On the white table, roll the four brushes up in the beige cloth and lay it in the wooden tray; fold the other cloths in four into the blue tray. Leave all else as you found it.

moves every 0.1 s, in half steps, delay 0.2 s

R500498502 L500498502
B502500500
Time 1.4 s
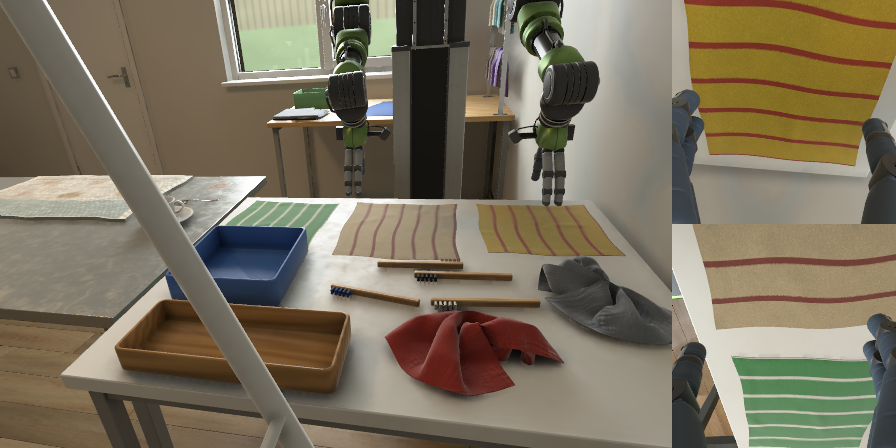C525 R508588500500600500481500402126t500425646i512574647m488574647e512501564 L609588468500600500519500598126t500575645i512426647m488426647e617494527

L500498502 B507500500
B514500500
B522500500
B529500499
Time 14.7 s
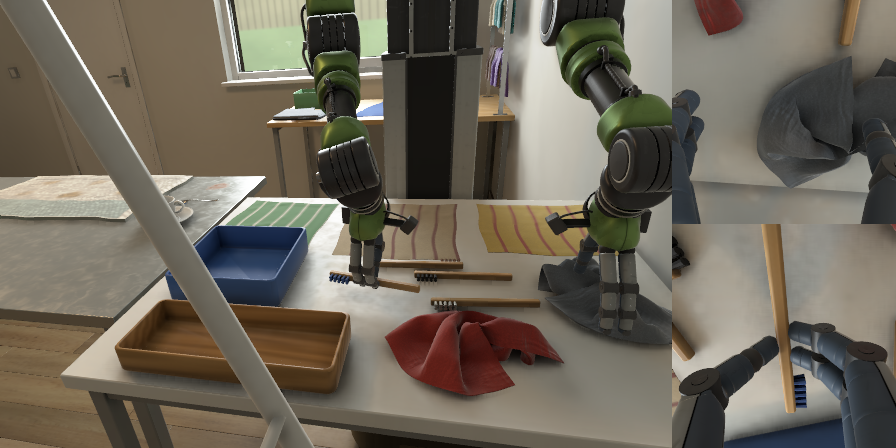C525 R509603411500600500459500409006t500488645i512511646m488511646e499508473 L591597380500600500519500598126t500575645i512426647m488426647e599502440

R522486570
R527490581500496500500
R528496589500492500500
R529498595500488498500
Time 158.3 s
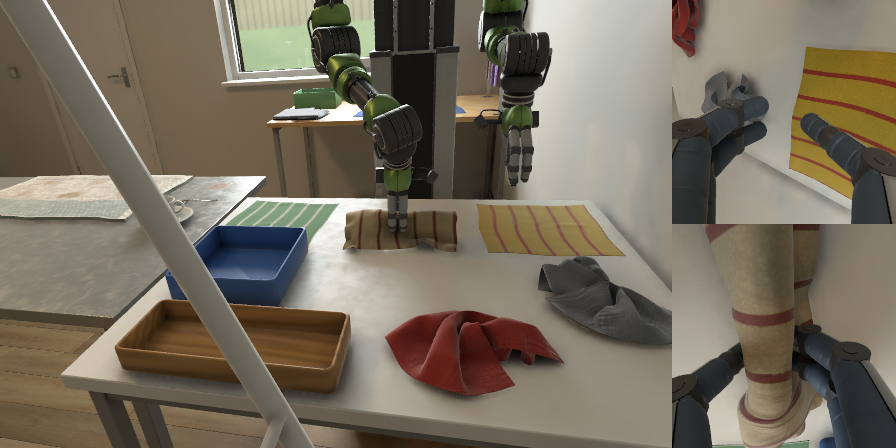C525 R528602462498600491486491401014t500470645i512502646m488501646e499514526 L588577455490587451516550585026t500522645i512479646m488479647e607511551

R489464493486502503500t500513496i500489495m500490495
R487466493486502503500t500515496i500488494m500489494
R487468493486504503500t500516496m500488494
R487472491488504503500
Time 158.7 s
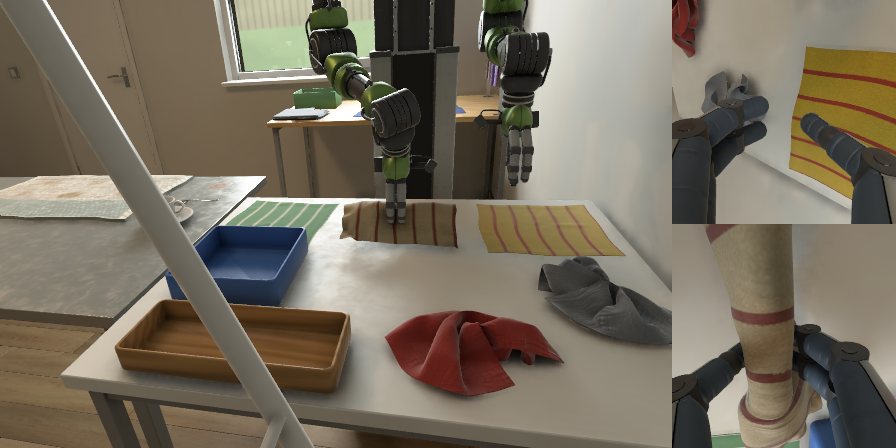C525 R527597461497599483485483403013t500471645i512502646m488501646e497515531 L588577455490587451516550585026t500522645i512479646m488479647e607511551

R487476491488502501500
R489480491490502501500
R490484495492500501500i500487494
R494488497
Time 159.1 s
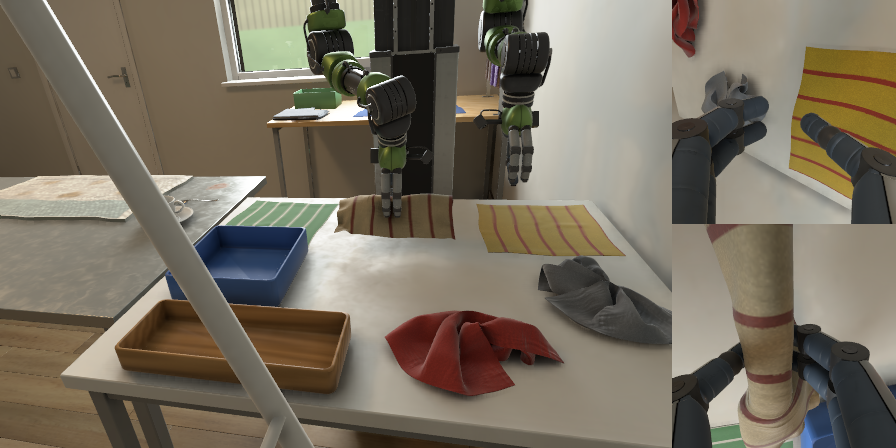C525 R524592459495597476484476404013t500471645i512502646m488501646e496515535 L588577455490587451516550585026t500522645i512479646m488479647e607511551

hold
hold
hold
hold
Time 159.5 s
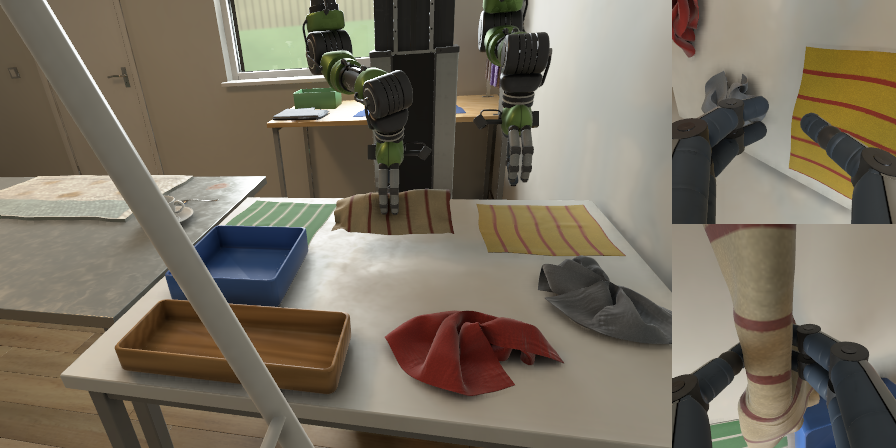C525 R523590458495596473484473405013t500471645i512502647m488501646e495515536 L588577455490587451516550585026t500522645i512479646m488479647e607511551

hold
hold
hold
hold
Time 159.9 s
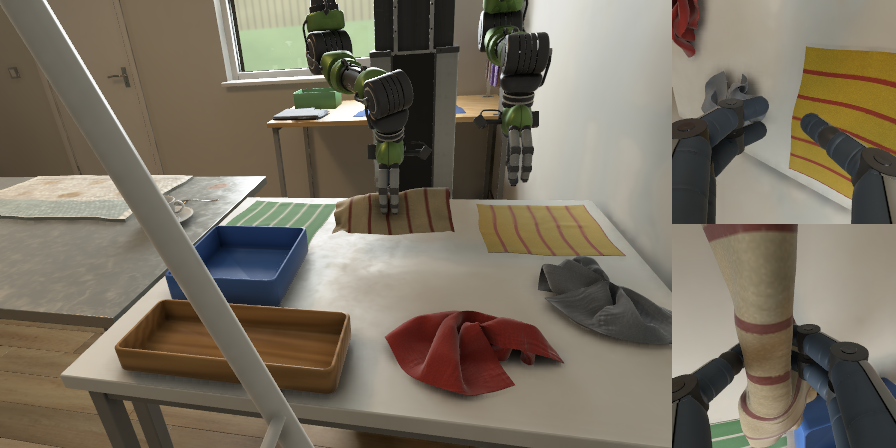C525 R523590458495596473484473405013t500471645i512502647m488501646e495515536 L588577455490587451516550585026t500522645i512479646m488479647e607511551

hold
hold
R490490497496502500500
R481480492494502501500
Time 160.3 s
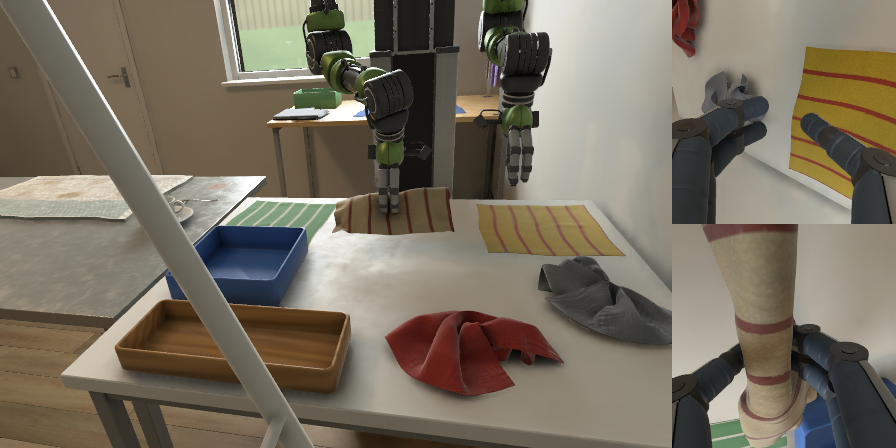C525 R523590458495596473484473405013t500471645i512502647m488501646e495515536 L588577455490587451516550585026t500522645i512479646m488479647e607511551

R471470487490502501500
R465464487488500501500
R459462484486500503500
R454460482486500503500
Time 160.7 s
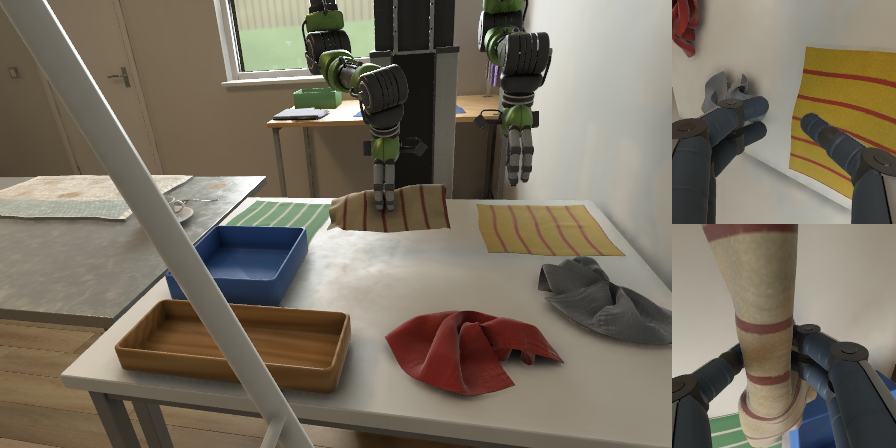C525 R519586455494595469483468407013t500471645i512502647m488501646e494515538 L588577455490587451516550585026t500522645i512479646m488479647e607511551

R448462477484502502500
R446466477484502502500
R442474475486502503500
R438482472488502503500
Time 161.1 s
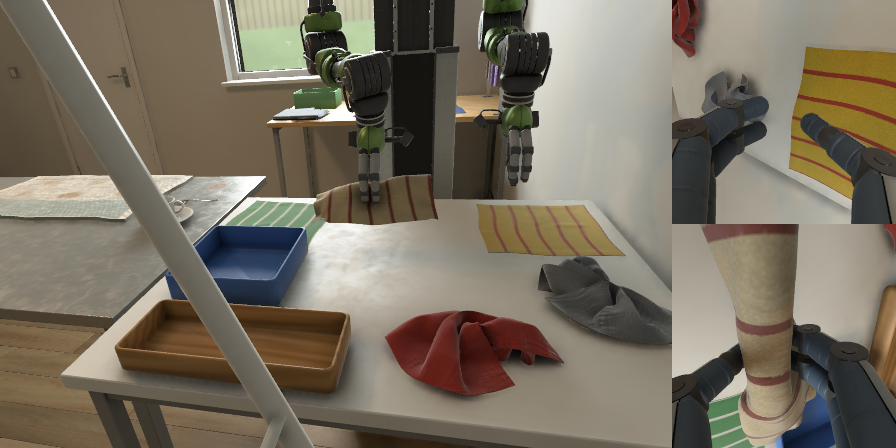C525 R511580451493592460483460410013t500471645i512502647m488501646e493516542 L588577455490587451516550585026t500522645i512479646m488479647e607511551

R433492470494502501500
R431496469
R429498467502502500500
R429498467504502500500
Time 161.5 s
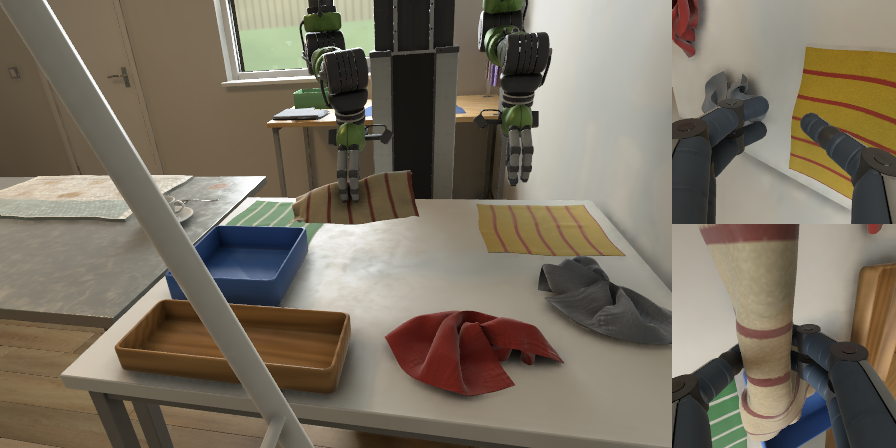C525 R500578446492590456483456412013t500471645i512502647m488501646e493516541 L588577455490587451516550585026t500522645i512479646m488479647e607511551

R429498469506502499500
R429498469
R431498469504502498500
R431498469504502500500
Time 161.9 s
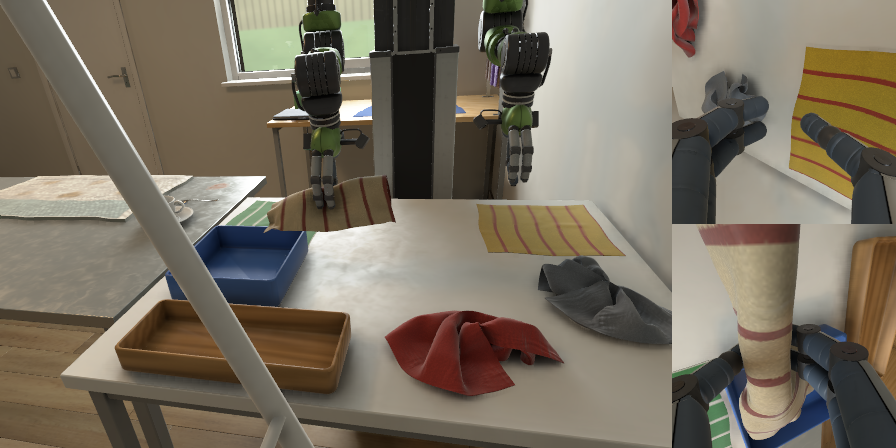C525 R487578440493591459482458411013t500471645i512502647m488501646e492515534 L588577455490587451516550585026t500522645i512479646m488479647e607511551

R432496472
R436498476504500500500
R442498476
R446498477504502500500
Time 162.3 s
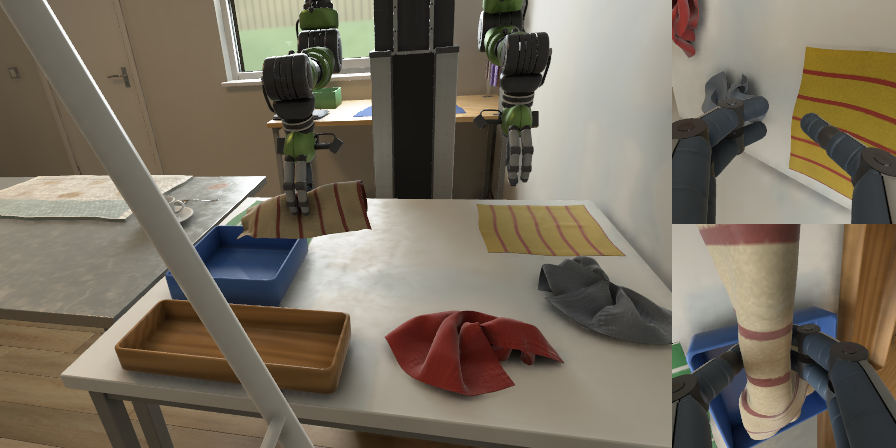C525 R476578435493592461481460410013t500471645i512502647m488501646e490514526 L588577455490587451516550585026t500522645i512479646m488479647e607511551

R452498481
R459498484502502500500
R475498492
L502498502
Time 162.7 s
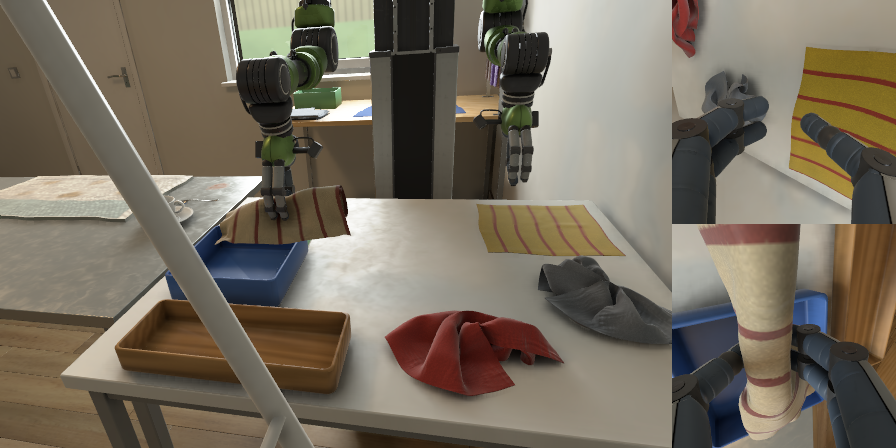C525 R467578431493592463480462410013t500471645i512502647m488501646e487512520 L588577455490587451516550585026t500522645i512479646m488479647e607511551

R498498502
hold
hold
hold
hold
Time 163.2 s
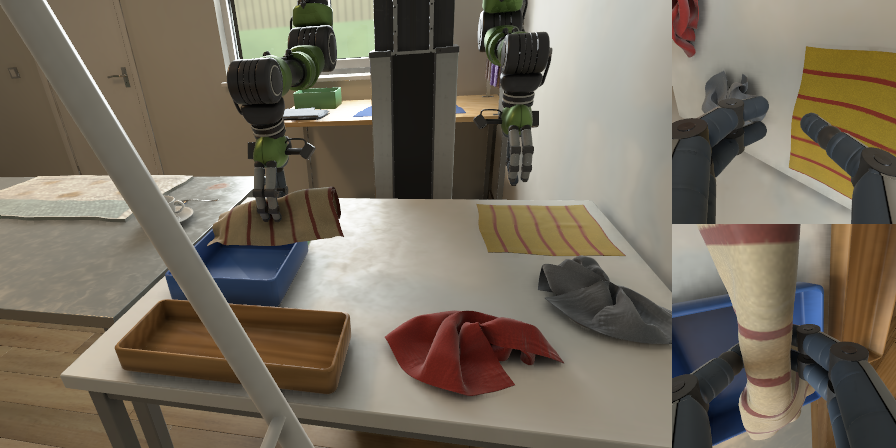C525 R465578431493592463480462410013t500471645i512502647m488501646e487512519 L588576455490587451516550585026t500522645i512479646m488479647e607511551

B507500500
B519500500
B532500500
B543500500
B550500500
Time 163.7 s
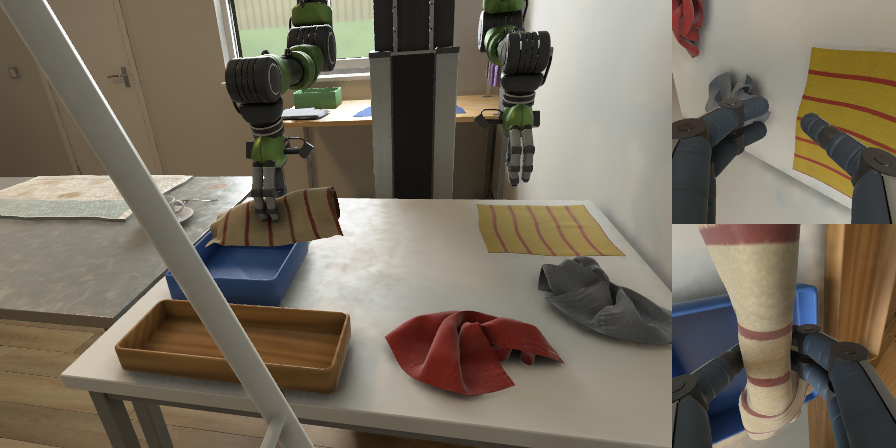C525 R464577426492592462480461410013t500471645i512502647m488501646e485512513 L587576450490586450516551585026t500522645i512479646m488479647e605511545

B553500499
B551500499
B545500500
B535500500
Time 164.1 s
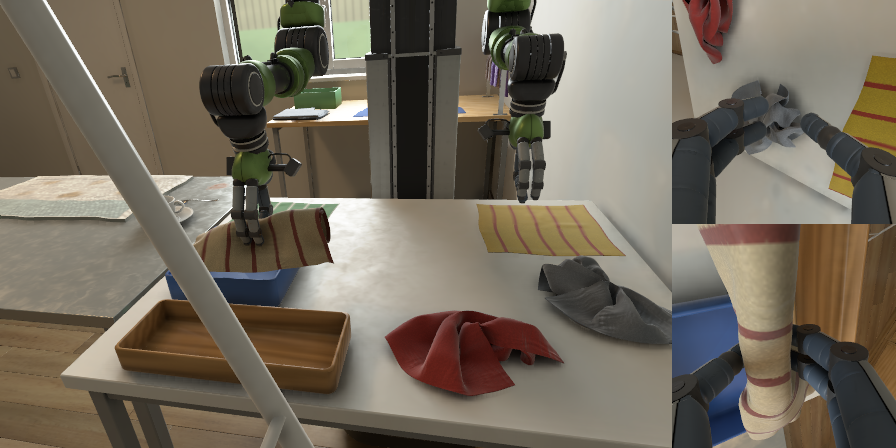C525 R460578402493593463480462410013t500471645i512502647m488501646e481512491 L582577426490587451517550585026t500522645i512479646m488479647e601511523

B523500500
B511500500
hold
hold
